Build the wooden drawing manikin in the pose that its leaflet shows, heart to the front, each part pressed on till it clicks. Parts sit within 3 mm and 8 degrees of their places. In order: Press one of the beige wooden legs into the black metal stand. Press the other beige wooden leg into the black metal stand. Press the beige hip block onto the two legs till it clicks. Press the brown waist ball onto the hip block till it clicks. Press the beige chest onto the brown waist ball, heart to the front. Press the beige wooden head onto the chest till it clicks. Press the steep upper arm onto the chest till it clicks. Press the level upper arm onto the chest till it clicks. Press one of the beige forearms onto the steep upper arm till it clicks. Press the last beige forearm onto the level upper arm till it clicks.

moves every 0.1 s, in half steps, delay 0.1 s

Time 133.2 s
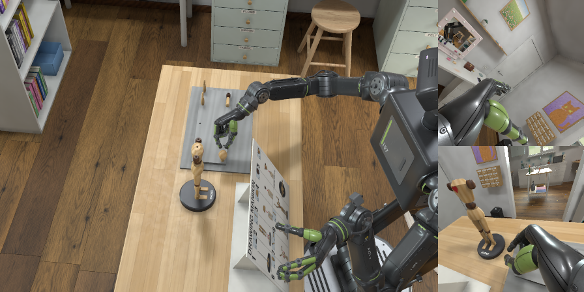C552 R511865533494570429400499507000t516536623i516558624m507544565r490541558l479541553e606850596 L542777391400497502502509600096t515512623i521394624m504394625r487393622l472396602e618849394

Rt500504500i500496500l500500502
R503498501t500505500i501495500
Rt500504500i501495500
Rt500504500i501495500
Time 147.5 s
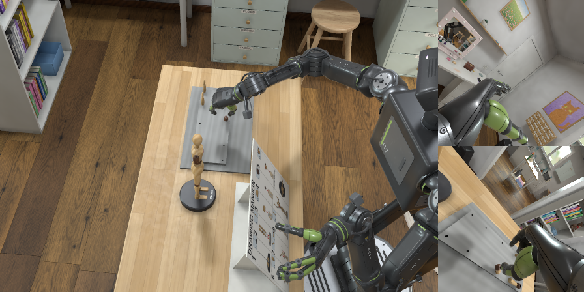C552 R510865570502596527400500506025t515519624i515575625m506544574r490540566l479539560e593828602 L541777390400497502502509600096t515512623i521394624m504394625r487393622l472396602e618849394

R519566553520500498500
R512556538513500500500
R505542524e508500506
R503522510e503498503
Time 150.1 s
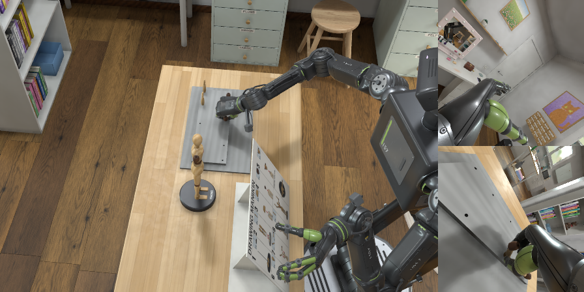C552 R514890586503592540400500507004t515533623i516560624m507544567r490540560l479540554e601831606 L541777390400497502502509600096t515512623i521394624m504394625r487393622l472396602e618849394

R502498499t501507499i501494499m500500499
R502500499m500501498r499501498l500501499
Rt500507498i500494498
Rt501508498i501494498m500501498l500501498
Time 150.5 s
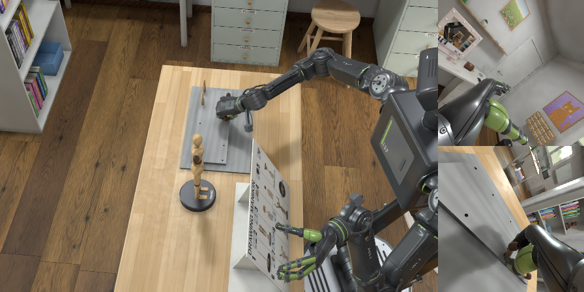C552 R514890586502592540400500507003t515534624i516558624m507544565r490542558l479541553e601831606 L542777390400497502502509600096t515512623i521394624m504394625r487393622l472396602e618849394

Rm500500498r500501498
Rl500500499
Rr500501499
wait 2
Rt500504499i500497499
Rt500501500i500500501
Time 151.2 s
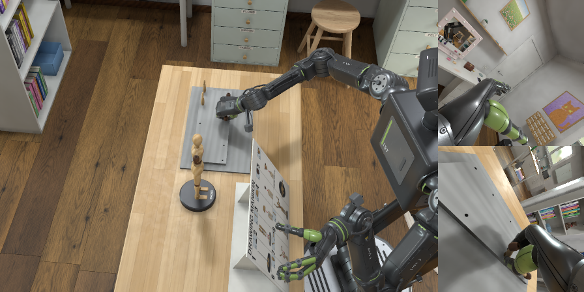C552 R514890586503592540400500507003t515534624i516558624m507545563r490543556l478542551e601831606 L542777390400497502502509600096t515512623i521394624m504394625r487393622l472396602e618849394

Rt500498500i500502500
Rt500496500i500504500
Rt501488500i500512500m500500502r500499502l500499501
Rt500487500i499512501m500497504r500500504l501497503
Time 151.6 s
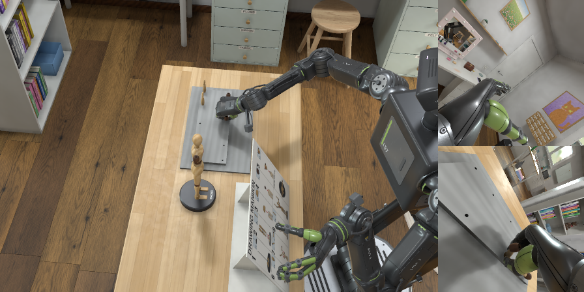C552 R514890586503592540400500507006t515531624i516560624m507545563r490543556l478542551e601831606 L541777390400497502502509600096t515512623i521394624m504394625r487393622l472396602e618849394

R502496499t500491501i499509501m500498507r500499503l501498505
Rm500499507r500498506l500499503
Ri500502500m499501506l500500502
Rm499501504r500499505l500500502
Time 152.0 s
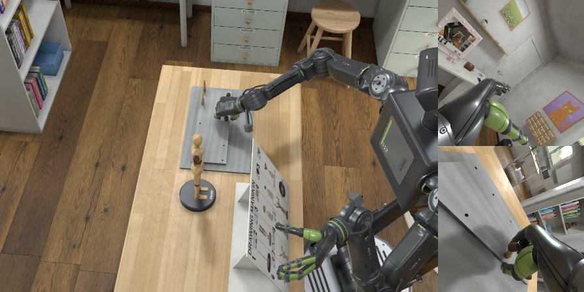C552 R514890586503592540400500507023t515519625i515573625m507542570r490541561l478539555e601831606 L541777390400497502502509600096t515512623i521394624m504394625r487393622l472396602e618849394

Ri500501500r500500502
Rr500500502l501500502
hold
Rl500500502
hold
Rl500500501
R502484493
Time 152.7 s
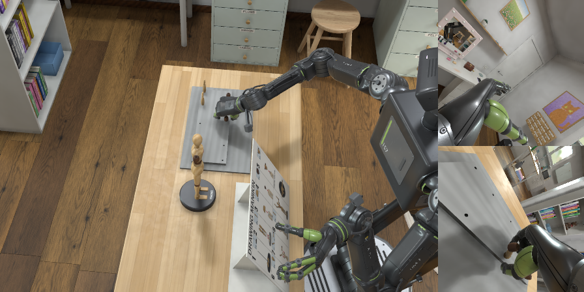C552 R514890586503592540400500507025t515519625i515574625m506543574r490540566l478539559e601831606 L541777390400497502502509600096t515512623i521394624m504394625r487393622l472396602e618849394

R502466485
R500454481
R500454481
R502466485
